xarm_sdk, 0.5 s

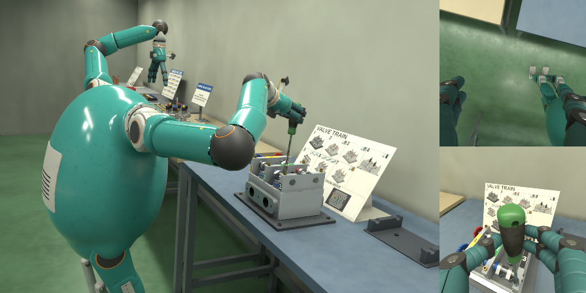R 448 -329 1223, 88 20 -43, 23 -97 1, 25, tips 0 -21 145, 12 22 146, -12 20 146. L 337 430 1256, 0 0 -100, 0 -100 0, 126, tips 0 75 145, 12 -74 147, -12 -74 147. Base. Camera -417 -1158 1400, 56 79 -24, 82 -56 7
right.set_servo_cartesian([447.9, -328.6, 1223.2, 178.5, -64.4, 14.6])
right.set_gripper_position(170)
right.move_thumb(0.0, -21.4, 144.5)
right.move_index(11.5, 21.6, 146.0)
right.move_middle(-11.5, 20.2, 146.1)
left.set_servo_cartesian([337.0, 429.5, 1255.6, 179.9, -0.2, 0.0])
left.set_gripper_position(850)
left.move_thumb(0.0, 75.1, 145.5)
left.move_index(11.5, -74.0, 146.6)
left.move_middle(-11.5, -74.0, 146.5)
base.move(0.0, 0.0, 0.0)

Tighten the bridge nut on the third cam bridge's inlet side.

right.set_servo_cartesian([448.4, -330.4, 1223.3, 178.5, -64.6, 1.7])
right.set_gripper_position(69)
right.move_thumb(0.0, 5.4, 132.0)
right.move_index(11.5, 0.1, 138.1)
right.move_middle(-11.5, -2.2, 136.6)
left.set_servo_cartesian([337.1, 429.5, 1255.4, 179.9, -0.2, 0.0])
base.move(0.1, 0.0, 0.0)
